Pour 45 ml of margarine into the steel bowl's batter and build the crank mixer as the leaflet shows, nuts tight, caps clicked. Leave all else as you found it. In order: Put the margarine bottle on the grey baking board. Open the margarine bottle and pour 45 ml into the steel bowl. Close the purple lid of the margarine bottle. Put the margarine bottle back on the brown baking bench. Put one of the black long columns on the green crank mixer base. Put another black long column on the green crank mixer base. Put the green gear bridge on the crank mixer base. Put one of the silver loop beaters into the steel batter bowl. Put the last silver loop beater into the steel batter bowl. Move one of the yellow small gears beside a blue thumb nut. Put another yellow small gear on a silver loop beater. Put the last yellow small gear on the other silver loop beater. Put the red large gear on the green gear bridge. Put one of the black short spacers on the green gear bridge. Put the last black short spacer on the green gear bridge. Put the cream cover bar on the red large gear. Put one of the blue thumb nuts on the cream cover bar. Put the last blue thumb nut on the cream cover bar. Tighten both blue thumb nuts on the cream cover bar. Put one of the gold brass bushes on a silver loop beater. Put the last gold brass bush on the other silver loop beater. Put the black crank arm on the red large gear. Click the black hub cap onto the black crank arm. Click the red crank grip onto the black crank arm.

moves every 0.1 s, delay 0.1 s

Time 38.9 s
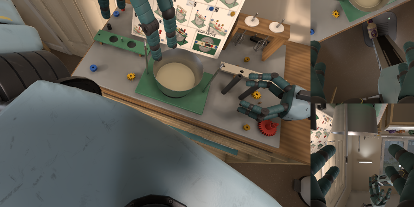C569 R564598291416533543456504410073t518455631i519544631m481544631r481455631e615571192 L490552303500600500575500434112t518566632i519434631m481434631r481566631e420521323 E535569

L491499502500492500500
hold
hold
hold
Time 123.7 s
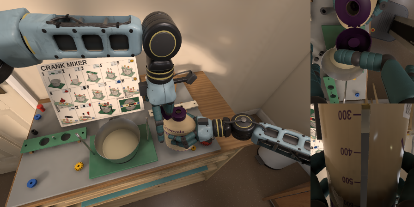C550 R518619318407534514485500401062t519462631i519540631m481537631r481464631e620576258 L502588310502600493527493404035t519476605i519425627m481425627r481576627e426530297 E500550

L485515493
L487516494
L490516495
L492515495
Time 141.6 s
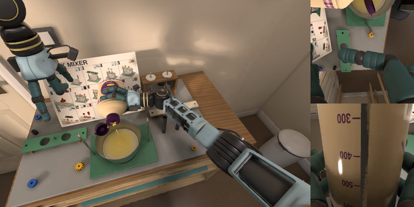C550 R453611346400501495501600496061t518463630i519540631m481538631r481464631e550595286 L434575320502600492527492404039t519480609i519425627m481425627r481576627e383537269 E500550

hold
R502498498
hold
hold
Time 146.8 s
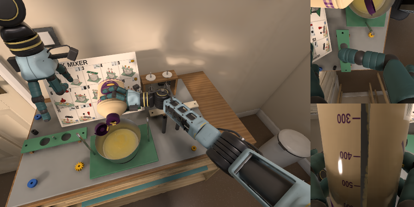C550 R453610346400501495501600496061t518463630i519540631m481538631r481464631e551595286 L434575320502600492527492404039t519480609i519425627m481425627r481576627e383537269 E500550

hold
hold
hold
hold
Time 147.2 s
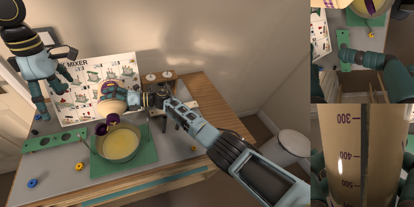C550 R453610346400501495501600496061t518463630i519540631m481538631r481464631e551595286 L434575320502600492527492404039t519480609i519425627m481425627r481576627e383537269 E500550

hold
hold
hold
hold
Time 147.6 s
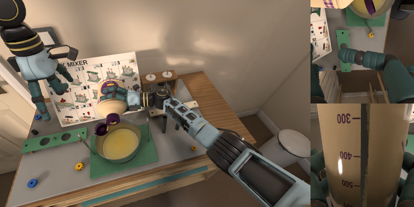C550 R453610346400501495501600496061t518463630i519540631m481538631r481464631e551595286 L434575320502600492527492404039t519480609i519425627m481425627r481576627e383537269 E500550

hold
hold
hold
hold
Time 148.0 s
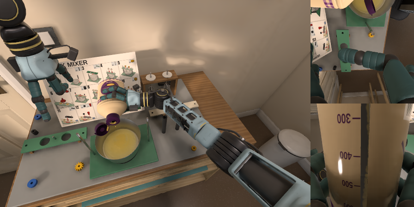C550 R453610346400501495501600496061t518463630i519540631m481538631r481464631e551595286 L434575320502600492527492404039t519480609i519425627m481425627r481576627e383537269 E500550

hold
hold
hold
hold
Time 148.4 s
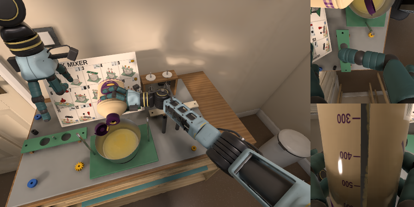C550 R453610346400501495501600496061t518463630i519540631m481538631r481464631e551595286 L434575320502600492527492404039t519480609i519425627m481425627r481576627e383537269 E500550

hold
hold
R502499498495500498500
R502499498490500497500
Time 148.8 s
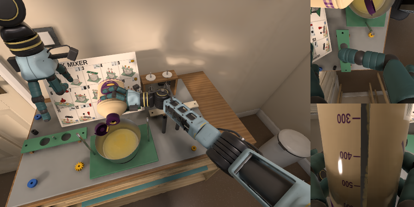C550 R453610346400501495502600495061t518463630i519540631m481538631r481464631e551595286 L434575320502600492527492404039t519480609i519425627m481425627r481576627e383537269 E500550

R502499497485500496500
R502499495482500495500
R503500494480500494500
R503500492479500494500
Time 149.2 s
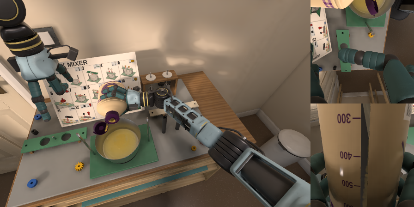C550 R453611345400506494507596473061t518463630i519540631m481538631r481464631e553595287 L434575320502600492527492404039t519480609i519425627m481425627r481576627e383537269 E500550

R504500491480500494500
R504498489480500495500
R510490483482501496500
R517479476483501497500
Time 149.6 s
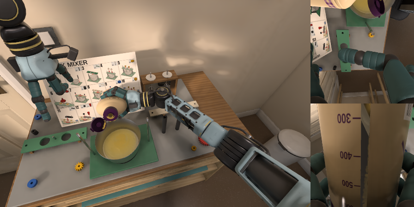C550 R455611342401511493513585449061t518463630i519540631m481538631r481464631e559595287 L434575320502600492527492404039t519480609i519425627m481425627r481576627e383537269 E500550

R524469469487502498500
R529461464490502500500
R531457462492502501500
R531456461492501502500e551485493
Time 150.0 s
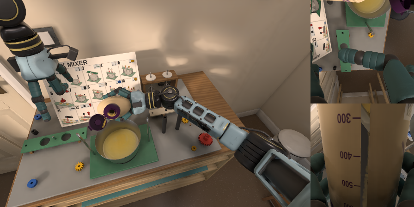C550 R464599330401512495512576436061t518463630i519540631m481537631r481464631e578595284 L434574320502600492527492404039t519480609i519425627m481425627r481576627e383537268 E500550

R530455462492502501500e548481493
R531457463492502501500e546478491
R534460464490503502500e545478486
R537466466486504502500
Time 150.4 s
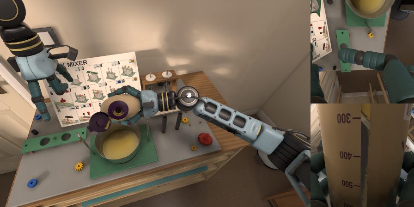C550 R473585319401510497510570429061t518463630i519540631m481537631r481464631e596587281 L434575320502600492527492404039t519480609i519425627m481425627r481576627e383537269 E500550

R538476471483505502500
R537487478482505502500 L504499498
R535494483481506502500 L515497496
R534498486480506502500 L529494494e511489513
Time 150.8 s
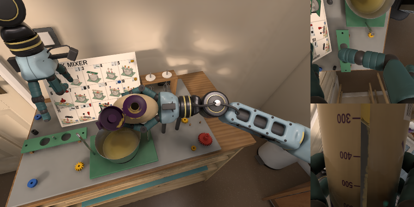C550 R486579309400508500504553415061t518463630i519540631m481537631r481464631e611581272 L435575319502600492528492404039t519480609i519425627m481425627r481576627e385538268 E500550

R535501488480506502500 L544491491501499500500e517484519
R535506490480506502500 L555490490502499501500
R534518498481506501500 L561489488502499501500
R532532507482506501500 L562489488502499500500
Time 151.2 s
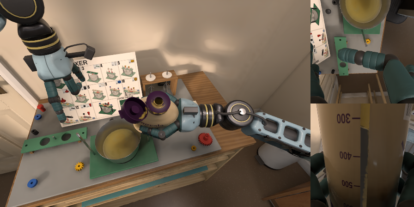C550 R495577307401507508494529405061t518463630i519540631m481537631r481464631e616574260 L448569319501600494528494404039t519480609i519425627m481425627r481576627e388528279 E500550

R528544516485505501500 L562489489502499499500
R523550521488505501500 L561489489502499499500e540480525
R520552523489504501500 L561489489502499500500e544479523
R519551522490504500500 L561488488502499500500e547479520
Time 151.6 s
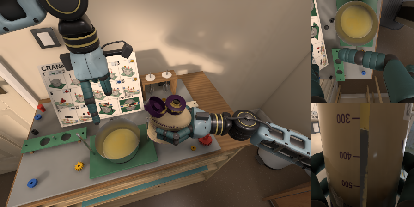C550 R509598313401507512489509401061t518463630i519540631m481537631r481464631e619583255 L475568313500600496530497405039t519480609i519425627m481425627r481576627e406525286 E500550

R516543517491503500500 L561488488502499499500
R512533513493503499500 L560489488502499499500
R506519507 L556493489502499499500
L548499490502499499500
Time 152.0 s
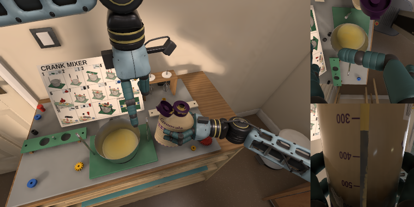C550 R514611318401508514485500401061t518463630i519540631m481537631r481464631e616587254 L497565309499600498531499405039t519480609i519425627m481425627r481576627e423519291 E500550

R500501499 L531508493
L514515496
L502513498
L498507499
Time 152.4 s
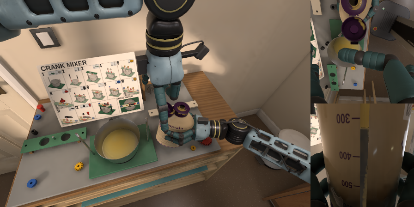C550 R514612318401509515485500401061t518463630i519540631m481537631r481464631e616587254 L505569308500600499532500405039t519480609i519425627m481425627r481576627e430519294 E500550

hold
hold
hold
hold
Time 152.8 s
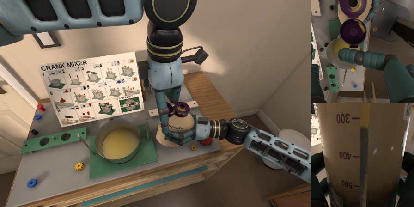C550 R514612318401509515485500401061t518463630i519540631m481537631r481464631e617587254 L505569308500600499532499405039t519480609i519425627m481425627r481576627e430520294 E500550

hold
R498499499 L497500499
R496499500 L496500499
hold
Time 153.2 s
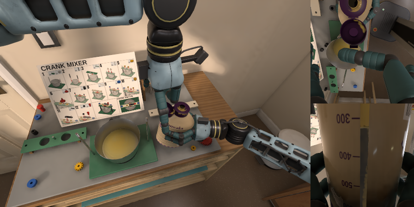C550 R514612319401509515485500401061t518463630i519540631m481537631r481464631e616587254 L505569308500600500532499405039t519480609i519425627m481425627r481576627e429520294 E500550

hold
R499499499500500500500
hold
hold
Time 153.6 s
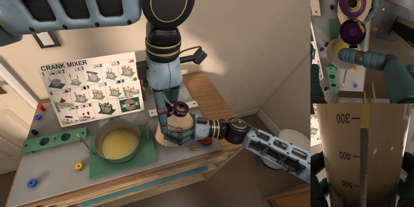C550 R513612319401509515485500401061t518463630i519540631m481537631r481464631e616587255 L505569308500600500532499405039t519480609i519425627m481425627r481576627e429520294 E500550

R498499499500500501500 L488509496502501502500e492498497
R497499499500500502500 L477519493503501504500
R495498499500500503500 L471528491504502504500
R494498499500500504500 L472533492503502504500
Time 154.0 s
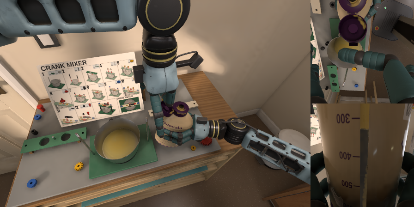C550 R512612319401506515485499401061t518463630i519540631m481537631r481464631e615589254 L499575307497600503531503405039t519480609i519425627m481425627r481576627e424520292 E500550

R494498500501500504500 L480534495502501503500
R496498500501500504500 L489533497
R497498500501500503500 L495530499
R497499499500500503500 L497526499
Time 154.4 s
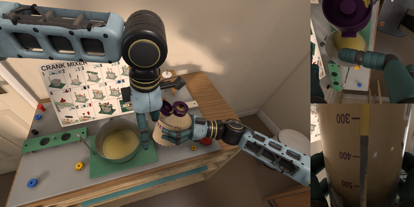C550 R511611319401502515485499401061t518463630i519540631m481537631r481464631e614591255 L494586306494600504530506405039t519480609i519425627m481425627r481576627e421524294 E500550

L497517499
hold
hold
hold
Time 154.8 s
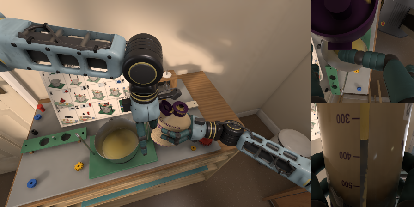C550 R511611319401500515485499401061t518463630i519540631m481537631r481464631e613592254 L493591306494600504530506405039t519480609i519425627m481425627r481576627e421526294 E500550

hold
hold
L507499501
L515497503498500499500
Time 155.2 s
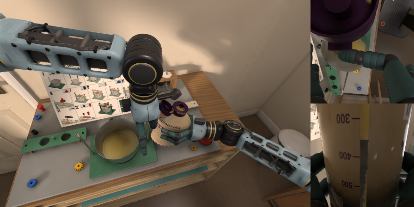C550 R511611319401500515485499401061t518463630i519540631m481537631r481464631e613592254 L493591306494600504530506405039t519480609i519425627m481425627r481576627e421526295 E500550

L519491504
L518484504e518493502
L516479503
L516477503500500500500
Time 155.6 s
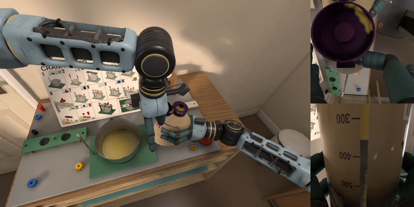C550 R511611319401499515485499401061t518463630i519540631m481537631r481464631e613592254 L500587308495600502530504405039t519480609i519425627m481425627r481576627e428525296 E500550

L518478504
L521482505
L523488506
L525494506
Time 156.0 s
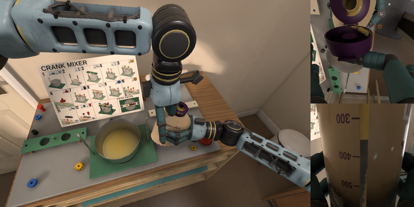C550 R511612319401500515485499401061t518463630i519540631m481537631r481464631e613592254 L507581310495600502530503405039t519480609i519425627m481425627r481576627e436523296 E500550

L525501506
L524506506
L521510506
L516512505
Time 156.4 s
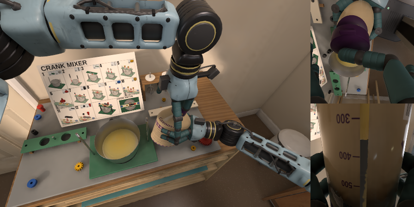C550 R511612319401500515485499401061t518463630i519540631m481537631r481464631e613592254 L516581313494600502530503405039t519480609i519425627m481425627r481576627e445524297 E500550

L511512503
L507512501
L503511500e504504501
L499512499e501502501
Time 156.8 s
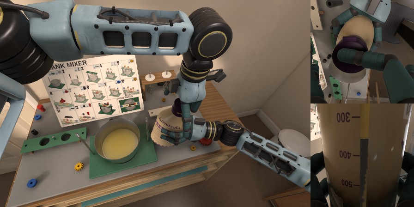C550 R510612319401499515485498401061t518463630i519540631m481537631r481464631e612592254 L521586314495600502530504405037t518478605i519425627m481425627r481576627e448527298 E500550

R499497498501500499500 L497512499
L496512499
L496510499
hold
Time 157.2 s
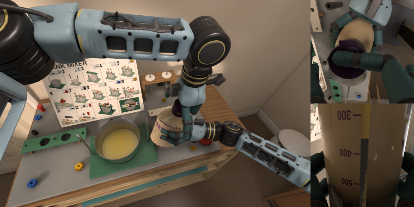C550 R510613319401499514486497401061t519463630i519540631m481537631r481464631e612593254 L521588314495600503529505405034t518475600i519425627m481425627r481576627e448527298 E500550

R500494499
hold
hold
L496508499
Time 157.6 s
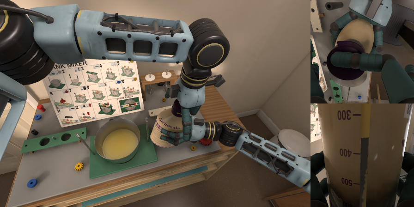C550 R510613319401499514486497401061t519463630i519540631m481537631r481464631e612593254 L521588314495600504529505405034t518475599i519425627m481425627r481576627e448527298 E500550

L496510499
L496510499
L496509499
hold
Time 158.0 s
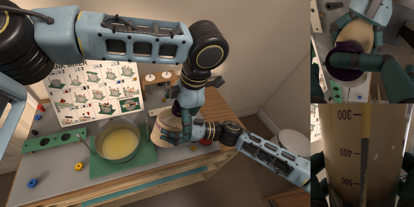C550 R510613319401500514486497401061t519463630i519540631m481537631r481463631e612593255 L521589314495600504529505404033t518474597i519425627m481425627r481576627e448527298 E500550

hold
hold
L496509499
L495511499
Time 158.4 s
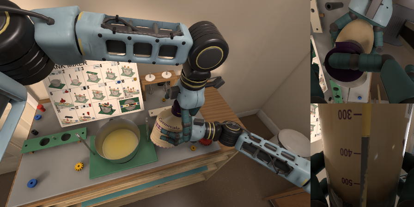C550 R510613319401500514486497401061t519463630i519540631m481537631r481463631e612593255 L521590314495600504529505404032t519474597i519425627m481425627r481576627e448527298 E500550

L495511499
hold
hold
hold
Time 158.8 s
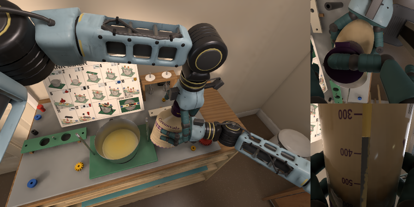C550 R510613319401500514486497401061t519463630i519540631m481537631r481463631e612593255 L520590314495600504529506404032t519473596i519425627m481425627r481576627e448527298 E500550

L498497499
L500484500
L502472500
L504465499
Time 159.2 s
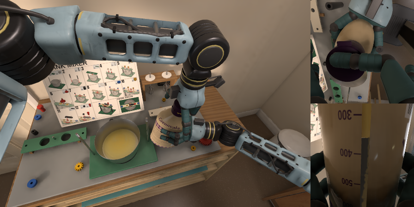C550 R511612319401499514486498401061t518463630i519540631m481537631r481464631e612592254 L521586315495600503529505405037t518478606i519425627m481425627r481576627e449526298 E500550

L504464499
L504469499
L502480499
hold
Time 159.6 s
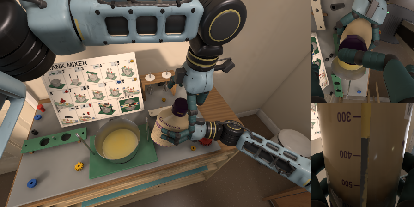C550 R511612319401500515485499401061t518463630i519540631m481537631r481464631e613592254 L523575315495600502530504405039t519480608i519425627m481425627r481576627e451523296 E500550

hold
hold
R505499495 L496487498500501500500t500514511i500515504m500515504r500485504e499493496
R512499491500500499500 L490476499500503500500t500549523i500521504m500521505r500479505
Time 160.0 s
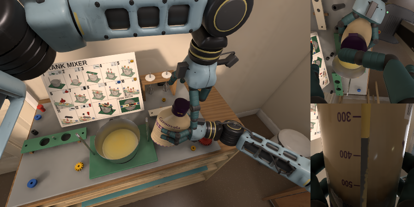C550 R511612319401500515485499401061t518463630i519540631m481537631r481464631e613592254 L523574315495600502530503405039t519480609i519425627m481425627r481575627e451522296 E500550

R519499488500500498500 L473479500500508499500t500548520m500519503r500481503
R523498490500499497500 L455493501500514499500i500513501m500515501r500486501
R524498498500499497500 L441504503500518499500i500511500m500512500r500488500
R524499507500499496500 L436509504499519500500i500511500m500512500r500489500e441509498
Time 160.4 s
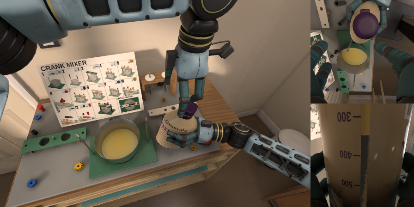C550 R519611316401503514486499401061t518463630i519540631m481537631r481464631e617587250 L509569315496600503515504401065t518530631i519448631m481449631r481552631e437521296 E500550

R523499514500499496500 L436510504499519500500i500511500m500512500r500489500e442511494
R524499517501499496500 L438511503499520500500i500511500m500512500r500489500e444513490
R523499518501499496500 L439510502499520500500i500511500m500512500r500489500e445516487
R523499518500499496500 L438511502499520500500i500511500m500510500r500489500e447518483
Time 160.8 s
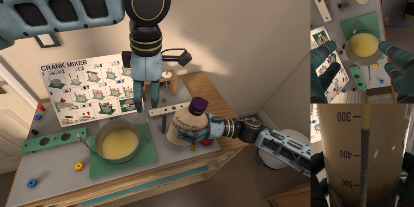C550 R528611322401508513487501401061t518463630i519540631m481537631r481464631e619583252 L488572317498600503491503400053t518530631i519461631m481463631r481539631e416525292 E500550

R522498519500499496500 L437510503499519501500i500505500m500505500r500495500e450518479
R521499519500499496500 L437511503499519501500i500505500m500504500r500495500e453520476
R521499519500499496500 L437511503498520501500t500496499i500505499m500505499r500495499e456520473
R521499519500499496500 L437511503498520500500t500490498i500516497m500516497r500485497e459520470
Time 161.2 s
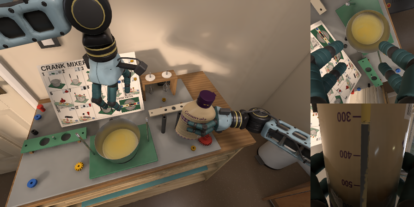C550 R535612328401512512488501401061t518463630i519540631m481537631r481464631e619582255 L469576318499600503471502404047t518530631i519467631m481468631r481533631e398532283 E500550

R520498520500499496500 L438511503499520500500t500501500i500501500m500501500r500499500e463517467
R518498522501499496500 L438510503499519500500m500497501e468517467
R515498525 L438510503499519501500i500494501m500493501
R511498526500500497500 L438510503499519501500
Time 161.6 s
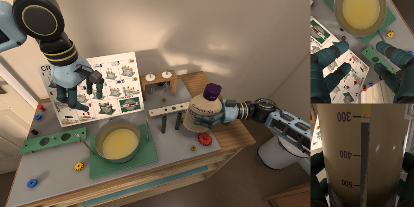C550 R543612336402516510490502400061t518463630i519540631m481537631r481464631e617583260 L447579320501600501448502414042t518529631i519471631m481472631r481529631e386539271 E500550

R508499526 L439511503499519501500
R506499525500500498500 L441510503499519501500
R504499521 L450509501499516501500
R503498517 L461507501500512501500
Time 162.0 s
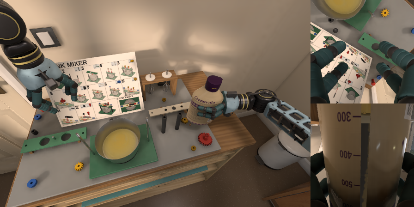C550 R546612347402518509491502400061t518463630i519540631m481537631r481464631e612584268 L424583321501600500428501430045t518531631i519470631m481470631r481530631e379544260 E500550

R502498510 L477504500500507501500
L489501499
hold
hold
